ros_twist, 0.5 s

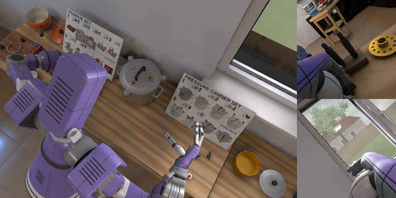R 358 -301 512, 51 86 -7, 84 -47 27, 96, tips 15 -12 123, 21 106 124, 4 106 125, -13 107 122. L 239 444 16, 0 0 -100, 98 21 0, 15, tips 15 -32 124, 23 -62 125, 6 -63 125, -10 -40 64. Base. Camera 43 -383 1335, 35 28 -90, 70 -72 5

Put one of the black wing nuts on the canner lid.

right_twist: {linear: {x: 0.000, y: 0.000, z: 0.000}, angular: {x: 0.00, y: 0.00, z: 0.00}}
right_gripper: {position: 0.096}
right_thumb: {thumb_x: 0.000, thumb_y: 0.000, thumb_z: 0.000}
right_index: {index_x: 0.000, index_y: 0.000, index_z: 0.000}
right_middle: {middle_x: 0.000, middle_y: 0.000, middle_z: 0.000}
right_ring: {ring_x: 0.000, ring_y: 0.000, ring_z: 0.000}
left_twist: {linear: {x: 0.000, y: 0.000, z: 0.052}, angular: {x: 0.00, y: 0.00, z: 0.00}}
left_gripper: {position: 0.000}
left_thumb: {thumb_x: -0.002, thumb_y: 0.007, thumb_z: 0.002}
left_index: {index_x: 0.000, index_y: -0.001, index_z: -0.001}
left_middle: {middle_x: 0.000, middle_y: 0.000, middle_z: -0.001}
left_ring: {ring_x: 0.000, ring_y: -0.002, ring_z: -0.009}
cmd_vel: {linear: {x: 0.000, y: 0.000}, angular: {z: 0.000}}
